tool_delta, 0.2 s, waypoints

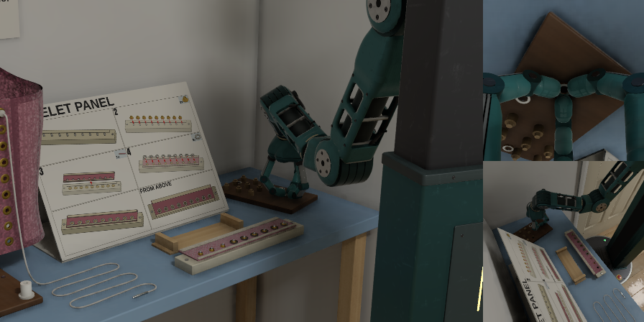R 122 630 1729, 0 100 0, -48 0 -88, 10, tips 0 -13 136, 12 7 136, -12 7 137. Base. Camera 1391, 1 30 95, 100 -3 0

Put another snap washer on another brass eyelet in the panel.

R502524456500500485490t500505497i493495495m508495494 B500500500
